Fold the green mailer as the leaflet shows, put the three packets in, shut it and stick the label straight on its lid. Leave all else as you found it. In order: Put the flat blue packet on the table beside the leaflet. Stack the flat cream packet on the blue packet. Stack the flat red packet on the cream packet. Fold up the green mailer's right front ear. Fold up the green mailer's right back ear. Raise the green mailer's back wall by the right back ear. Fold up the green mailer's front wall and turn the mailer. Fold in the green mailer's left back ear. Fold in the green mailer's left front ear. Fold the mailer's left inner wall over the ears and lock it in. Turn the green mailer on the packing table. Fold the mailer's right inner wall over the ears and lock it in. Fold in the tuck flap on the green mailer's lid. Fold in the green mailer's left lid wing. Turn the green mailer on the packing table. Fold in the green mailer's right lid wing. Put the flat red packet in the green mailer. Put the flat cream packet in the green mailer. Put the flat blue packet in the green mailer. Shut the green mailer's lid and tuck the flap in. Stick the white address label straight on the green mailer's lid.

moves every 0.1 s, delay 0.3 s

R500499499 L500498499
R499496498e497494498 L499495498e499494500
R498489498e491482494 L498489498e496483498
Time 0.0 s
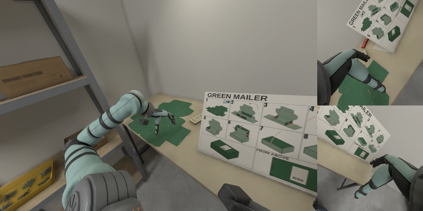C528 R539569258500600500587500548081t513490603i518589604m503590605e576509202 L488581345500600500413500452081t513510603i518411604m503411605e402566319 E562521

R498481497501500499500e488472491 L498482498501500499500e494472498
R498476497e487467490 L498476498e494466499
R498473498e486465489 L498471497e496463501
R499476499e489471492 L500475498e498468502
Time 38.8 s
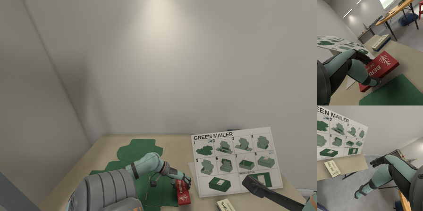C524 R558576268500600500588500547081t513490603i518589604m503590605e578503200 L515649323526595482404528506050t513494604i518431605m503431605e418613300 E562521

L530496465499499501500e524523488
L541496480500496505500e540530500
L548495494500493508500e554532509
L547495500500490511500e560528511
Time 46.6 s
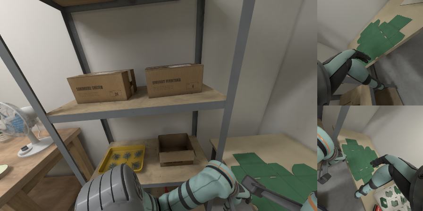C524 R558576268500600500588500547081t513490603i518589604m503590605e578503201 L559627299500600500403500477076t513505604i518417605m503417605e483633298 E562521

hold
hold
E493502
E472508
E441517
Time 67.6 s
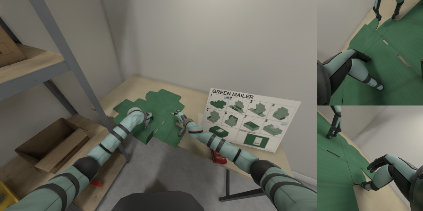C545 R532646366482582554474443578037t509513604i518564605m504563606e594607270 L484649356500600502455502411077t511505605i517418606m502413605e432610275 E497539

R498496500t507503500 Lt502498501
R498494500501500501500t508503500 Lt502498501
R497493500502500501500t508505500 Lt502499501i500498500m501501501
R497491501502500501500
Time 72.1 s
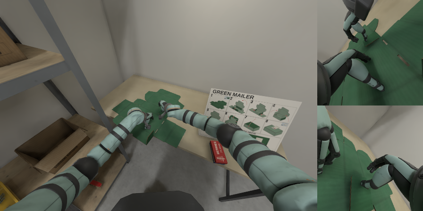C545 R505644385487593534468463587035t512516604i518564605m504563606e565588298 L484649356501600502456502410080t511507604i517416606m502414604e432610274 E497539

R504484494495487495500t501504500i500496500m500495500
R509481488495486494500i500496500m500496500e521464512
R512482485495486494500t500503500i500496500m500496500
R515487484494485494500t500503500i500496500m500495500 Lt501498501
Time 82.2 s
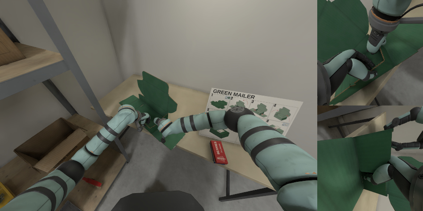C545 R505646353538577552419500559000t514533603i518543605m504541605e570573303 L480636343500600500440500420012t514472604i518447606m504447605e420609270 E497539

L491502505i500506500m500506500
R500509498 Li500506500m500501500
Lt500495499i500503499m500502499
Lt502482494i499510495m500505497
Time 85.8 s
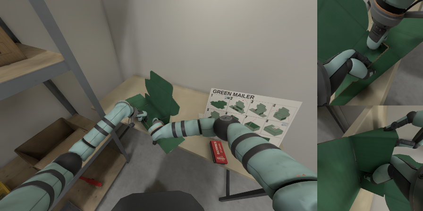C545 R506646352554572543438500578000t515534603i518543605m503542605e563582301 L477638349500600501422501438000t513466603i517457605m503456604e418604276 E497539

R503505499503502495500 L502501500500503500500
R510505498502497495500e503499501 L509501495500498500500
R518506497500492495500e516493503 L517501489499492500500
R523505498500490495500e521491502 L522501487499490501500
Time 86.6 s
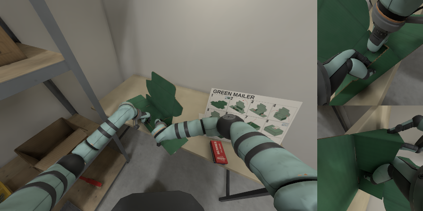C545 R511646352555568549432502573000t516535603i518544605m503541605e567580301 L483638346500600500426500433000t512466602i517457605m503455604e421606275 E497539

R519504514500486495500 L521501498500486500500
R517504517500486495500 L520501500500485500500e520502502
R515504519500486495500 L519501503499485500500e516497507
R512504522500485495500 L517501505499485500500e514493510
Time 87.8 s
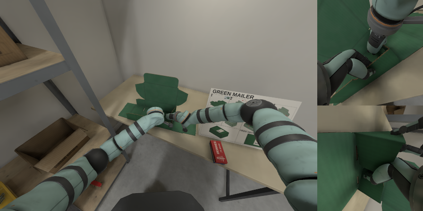C545 R523646370520567572402513516000t517535602i518545605m503540604e581564304 L505638349500600500484500401000t512465602i517457605m503455605e443605280 E497539

R498503514503485499500 L510501501500485500500e518487507
R498504511502486500500 L510501500500485500500e518487506
R498504509502486500500 L510501499499485500500t507471482i498523486m501513493e518488506
R497503507503486500500 L509501498499486500500e517488505
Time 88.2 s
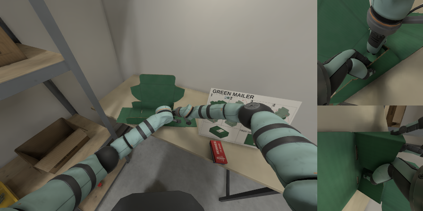C545 R522646377503567575401513492000t517535602i518545605m503539604e580568303 L509638352500600500507500400000t512465602i517457605m503455605e453602282 E497539

R496503505503487500500 L509501497500487500500e517488503
R496503503503488500500 L509501495500487500500e516488502
R496503500502488501500 L508501493500487500500e515489502
R496503498502488501500 L508501492500488499500e514490501
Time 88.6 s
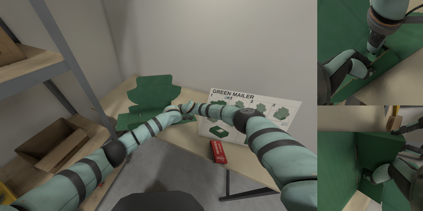C545 R521646379487567573405513471000t517535602i518545605m503539604e577574302 L513638352499600500529500404000t512465602i518456605m503454605e460596284 E497539

R496503498503490500500 L507501493499490499500e513491501
R498503499503494501500 L505501494499494500500e509495500
hold
hold
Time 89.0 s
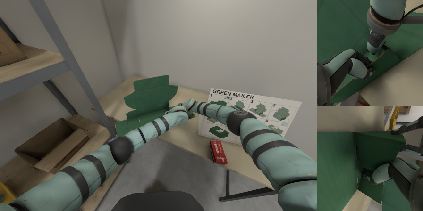C545 R518647378474567570412513454000t517535602i518545605m503539604e573576302 L516638350499600501546501411000t513465602i518456605m502454605e466591285 E497539

hold
R498503501 L501501498499502499500
R497503500 L502501497499504499500e495499502
R497502500 L503501497500504500500
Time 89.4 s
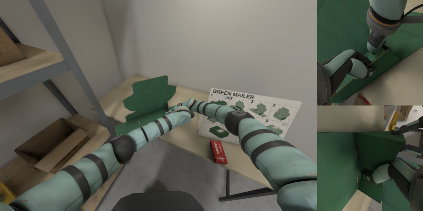C545 R518646378470567568415514450000t517535602i518545605m503539604e572576302 L517638349499600501551501414000t513464602i518456605m502454605e468590285 E497539

R496502500 L503501497500504500500e495498503
R496502500502500501500 L503500497499504499500e494498505
R496502500 L502500497499504499500
hold
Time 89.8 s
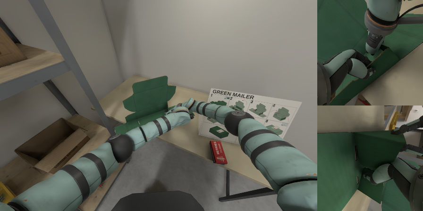C545 R517647377470566568415514449000t517535602i518545605m503539604e571576302 L517638349499600501546501411000t513464602i518456605m502455605e466590286 E497539

Lt505472483i497525485m502513492
L502501498
hold
hold
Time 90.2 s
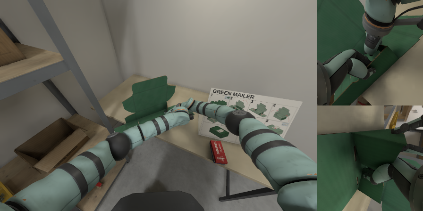C545 R516646377470566568415513449000t517535602i518545605m503539604e572576302 L517638348499600500542501409000t514464602i518455605m503455605e464589287 E497539

R498501501499500499500 L500501499e498496502
R499500501496500498500 L499502500e498495503
R499499501495500497500 L498502500500501500500e498497502
R500497501495500497500
L499502498
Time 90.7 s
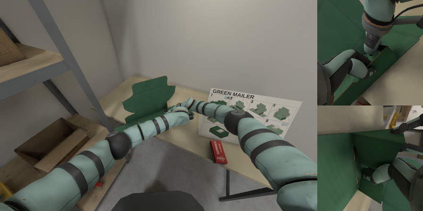C545 R516647377470569567415513449000t517535602i518545605m503539604e571576302 L517638349500600500542500409000t514465602i518456605m503456604e463589288 E497539

R500498501499501499500 L500502497e500498501
hold
R500499500501500500500
R500501500504500501500
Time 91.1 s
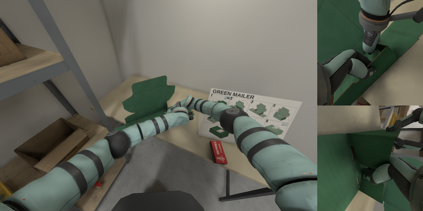C545 R517646377472573562416513448000t517535602i518545605m503539604e567575303 L517638348500600501541501409000t514465602i518456605m504456604e463588288 E497539

R500503499506500503500
R501503499507500504500
R501504500507500503500
R501504500
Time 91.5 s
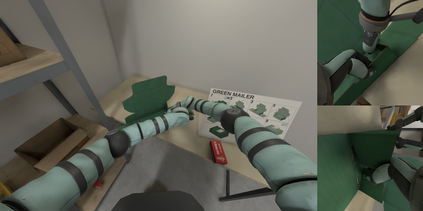C545 R517646377472571564415513448000t517535602i518545605m503539604e567575303 L517638348500600501541501409000t514465603i518456605m504456604e463587289 E497539

hold
R501504500503500502500
L499502499
R501504500
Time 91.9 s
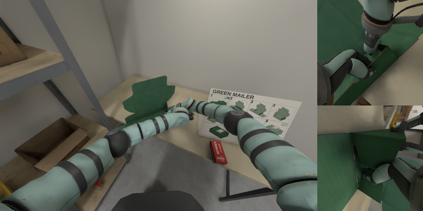C545 R517646378471568568415514449000t517535602i518545605m503539604e571576303 L518638348500600501541501409000t514465603i518456605m504456604e463587289 E497539

Lt502477488i498519490m501508495
R501504500506500503500 Lt501492497i499507497m500503498
R501505500508500504500 Lt500501500i500499500m499500500
Lt500501500i500499500m499499500
L499498499t500502500i500499500m500499500
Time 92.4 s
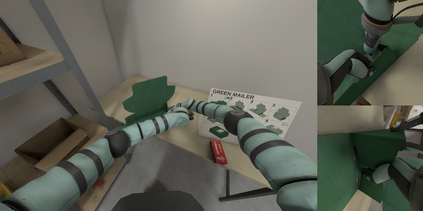C545 R517646377471567568415514449000t517535602i518545605m503539604e571576303 L518638348500600501541501409000t514465603i518456605m505456604e463587289 E497539

R502505499505499504500 L496479500t500502500i500498500m500498500e491490509
L492460500500500499500t499506500i500493499m500494499e482486514
L481458497501499497500t499514501i500487499m500488500e470496510
R501505499 L469466495503499494500t499519501i500483500m500484501e457507505
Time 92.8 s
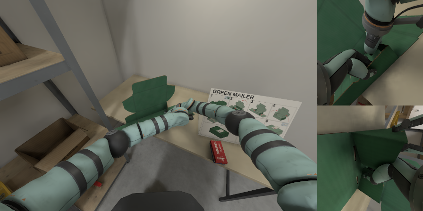C545 R517646378471566570415515450000t517535602i518545605m503539604e572576302 L517637348500600500542500409002t514468603i518453606m504453605e463587289 E497539

L458481494506499491500t499520501i500481500m500481501e445517497
L450495492508498488500t499519501i500482501m500481501e437524486
L448501492509498486500t499512500
L448503492509498486500i500493500
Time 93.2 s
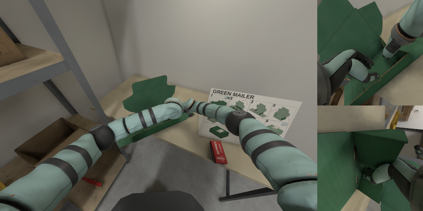C545 R517646378470565570415515450000t517535602i518545605m503539604e572576302 L507621347507600504542501409029t513482604i518440605m503441605e449586293 E497539

L448504491508498487500
L449503491508498487500e438502467
L450503492509498486500e441497463
L450504493509498486500e446494458
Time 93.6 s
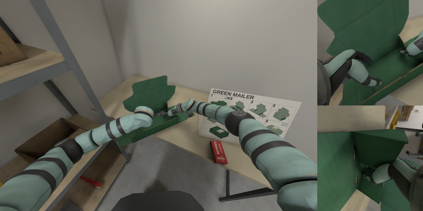C545 R517646378470565570415515450000t517535602i518545605m503539604e573577302 L484622344527594518545504411059t512496604i518425606m503425606e421595285 E497539

L450507496508499487500e453492457
L452511501508499488500e462490459
L455516507505499492500e474489471
L461519513e485490485
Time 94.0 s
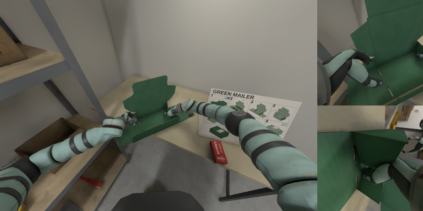C545 R517646378470565570415515450000t517535602i518545605m503539604e573577302 L462623341546583532549506413060t512497604i518424605m503425605e394595268 E497539

L476524517e498500498
L493526520e510510507
L517521521e522517517
R503505499 L536512517500499501500e529520521
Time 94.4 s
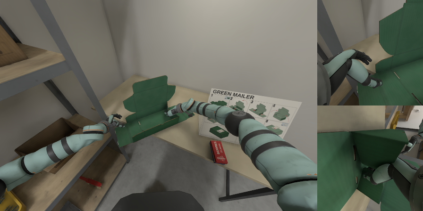C545 R517646378470565570415515450000t517535602i518545605m503539604e573577302 L443631345553576537550507414060t512497604i518424605m503425605e382590255 E497539

L536506497500498505500
L529502476500497509500
L530500473501496512500
L536501480501496514500
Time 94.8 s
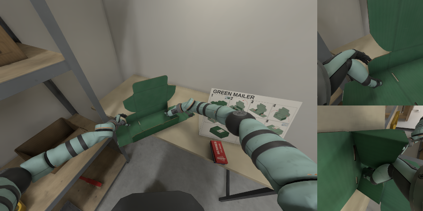C545 R517646377470565570415515450000t518535602i518545605m503539604e573576302 L451640352552577537550507414060t512497604i518424605m503425605e390596261 E497539

L541501492501496514500i500502500e541521512
L543501504501496514500i500503500e548515520
L539501516501496514500i500503500e550508524
L532501525501497514500e547500528
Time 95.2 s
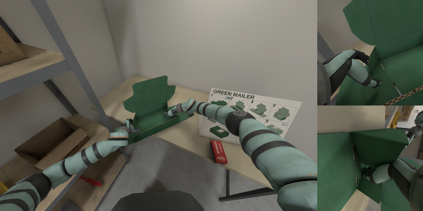C545 R517646378470565570415515450000t518535602i518545605m503539604e573577302 L464641343535585540553518417061t512497604i518422605m503425605e400606260 E497539

L522500533501498514500i500502501e539491529
L512500535501498513500e531486527
L505499522501499507500
L501499507500500502500
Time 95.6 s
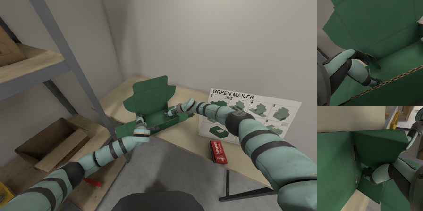C545 R517646378470565570415515450000t518535602i518545605m503539604e572577302 L478642351513589543553531421060t512497604i517425605m503425605e421610270 E497539

Li500499500
hold
hold
Li500499499m500498499
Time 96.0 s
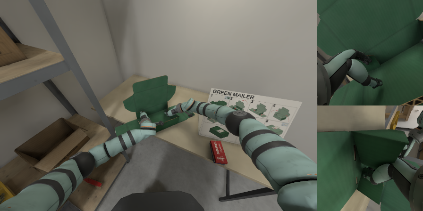C545 R517646378470565570415515450000t518535602i518545605m503539604e573576302 L480642359504590544551536422059t512497604i517426606m503425606e429606277 E497539

hold
L501500501
Lm500498500
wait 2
L502480493
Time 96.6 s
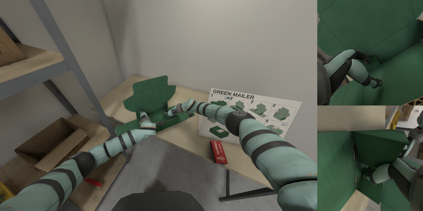C545 R517646378470565570415515450000t518535602i518545605m503539604e573577302 L480642359504590544551536422060t512497604i517425605m504424605e429606277 E497539

L502462485500500499500
L500459478499500497500e491505492
L499464473499501496500m500501500
L497476465499501496500
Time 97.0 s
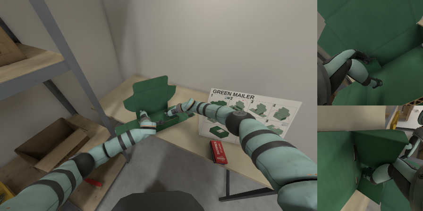C545 R517646378470565570415515450000t518535602i518545605m503539604e573576302 L480636356505590544551536422060t512497604i517425605m503424605e429607276 E497539

L496488457499501497500e491517473
L495497454498501497500e489517470
L494502454498501496500e489517467
L493503454498500496500e489516465
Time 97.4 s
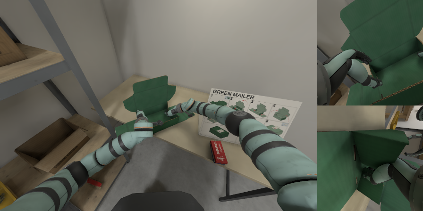C545 R517646378470565570415515450000t518535602i518545605m503539604e573577302 L479623343511590543551532420060t512497604i517425605m503424605e425611270 E497539

L493505454498500496500e488513464
L494513459499501497500e484508467
L495524466499501498500e481504472
L497535481e482499483
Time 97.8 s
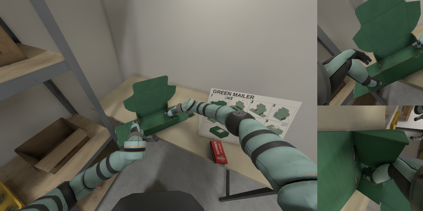C545 R517646378470565570415515450000t518535602i518545605m503539604e573577302 L476624322517590541552527419060t512497604i517425605m503424605e420618256 E497539

L498540498e486495496
L492525516497500500500e487491510
L487506530494501500500e489488520
L493498537492502501500e498488528
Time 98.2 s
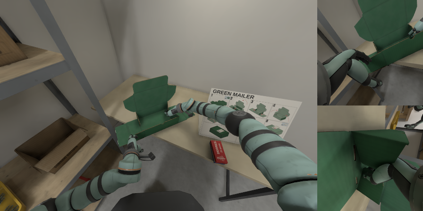C545 R517646378470565570415515450000t518535602i518545605m503539604e573577302 L474637311520589540552525418060t512497604i517425605m503424605e412620244 E497539

L502497538492503502500e508490532
L515496535492503501500e519493533
L526496529491502501500e529495532
L534496519491502501500i501498500e535497526
